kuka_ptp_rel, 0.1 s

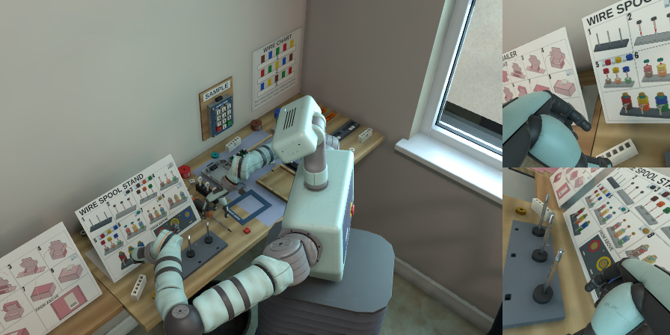R joints 26 56 -37 132 61 -73 72, 392 -132 83, -10 29 -95, 94 34 0, 43, tips 13 1 105, 13 77 105, 5 36 62. L joints 75 74 -73 122 67 -69 114, 509 181 176, 5 -30 -95, -99 -17 0, 24, tips 12 -14 105, 13 -65 106, 5 -36 62. Torso joints 243. Base. Camera -47 1045 1441, 19 -72 -67, -97 -25 0

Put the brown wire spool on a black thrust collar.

R: PTP_REL {A1 -4.70, A2 2.75, A3 3.67, A4 1.51, A5 -1.42, A6 1.30, A7 1.98}
R: GRIP(43.3)
L: PTP_REL {A1 -0.06, A2 -0.04, A3 -0.03, A4 -0.09, A5 -0.07, A6 0.08, A7 -0.05}
L: GRIP(24.1)
